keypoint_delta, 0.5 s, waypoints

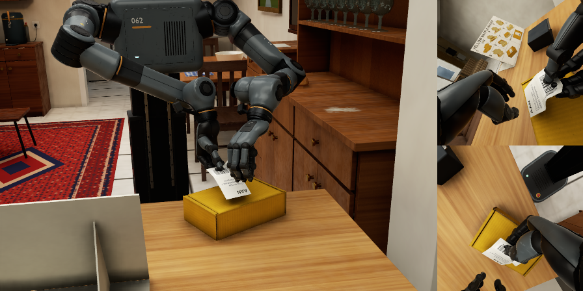R -12 447 1212, 45 49 -74, -26 87 42, 0, tips 16 42 122, 24 52 124, 6 53 124, -13 48 121. L 55 437 1136, 9 99 -14, 65 5 75, 24, tips 17 -27 124, 25 -68 125, 6 -67 124, -14 -67 121. Base. Camera 589, -1 30 95, 100 3 0

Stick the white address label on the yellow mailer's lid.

R504500501503500502503500502t506531484i498480490m500490495r500500500 L499500500497499497503500504t500500500i500500500m500501500r500500500 B500500500
